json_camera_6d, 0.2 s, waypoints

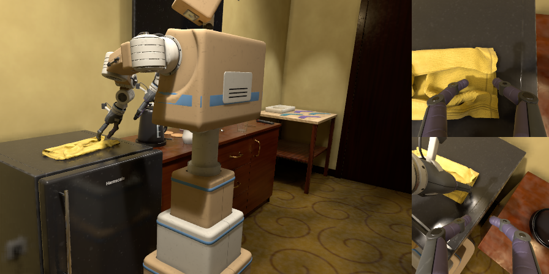R -329 -99 1529, -58 80 18, 1 -21 98, 33, tips 0 -25 146, 0 24 146. L -468 1 1475, -51 77 39, 41 -18 89, 44, tips 0 31 146, 0 -30 147. Base. Camera 1232, 5 -97 -22
{"right": {"position": [-0.329, -0.099, 1.529], "rotation": [-0.817, -0.565, -0.114, 0.011, -0.214, 0.977], "gripper": 0.033, "thumb": [0.000, -0.025, 0.146], "index": [0.000, 0.024, 0.146]}, "left": {"position": [-0.468, 0.001, 1.475], "rotation": [-0.758, -0.613, 0.222, 0.409, -0.183, 0.894], "gripper": 0.044, "thumb": [0.000, 0.031, 0.146], "index": [0.000, -0.030, 0.147]}, "base": [0.000, 0.000, 0.000]}

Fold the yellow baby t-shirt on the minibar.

{"right": {"position": [-0.329, -0.099, 1.528], "rotation": [-0.818, -0.562, -0.123, 0.002, -0.217, 0.976], "gripper": 0.032, "thumb": [0.000, -0.025, 0.146], "index": [0.000, 0.024, 0.146]}, "left": {"position": [-0.470, 0.003, 1.477], "rotation": [-0.758, -0.614, 0.221, 0.409, -0.183, 0.894], "gripper": 0.043, "thumb": [0.000, 0.030, 0.146], "index": [0.000, -0.030, 0.147]}, "base": [0.000, 0.000, 0.000]}
